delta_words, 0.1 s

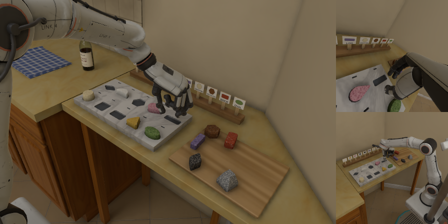R 31 518 732, 0 100 1, 99 0 -10, 34, tips 21 39 177, 34 94 178, 9 94 178, -14 57 94, -30 56 84. Base. Camera 604, 2 58 81, 100 -4 0

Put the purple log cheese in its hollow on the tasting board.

R right 31 down 2 near 30 tipnear 1 cw 9 close 1t500500500i500500500m500500500r500500499l500500500 B500500500
